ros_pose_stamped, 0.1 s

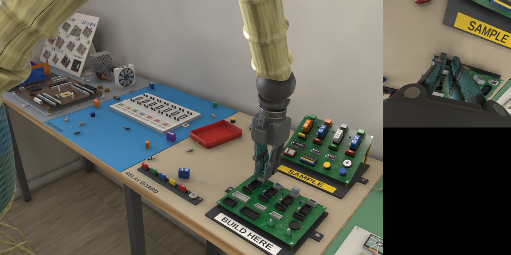R 685 -400 53, 0 0 -100, 13 -99 0, 15. Base. Camera 55 -838 556, 58 67 -46, 76 -65 0
pose: {position: {x: 0.6854, y: -0.3996, z: 0.0531}, orientation: {x: 0.998, y: 0.064, z: 0.000, w: 0.002}}
gripper: {position: 0.0146}
base: {forward: 0.0000, left: 0.0000, turn_left: 0.000}

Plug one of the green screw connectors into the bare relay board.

pose: {position: {x: 0.6847, y: -0.3997, z: 0.0537}, orientation: {x: 0.998, y: 0.064, z: 0.000, w: 0.002}}
gripper: {position: 0.0288}
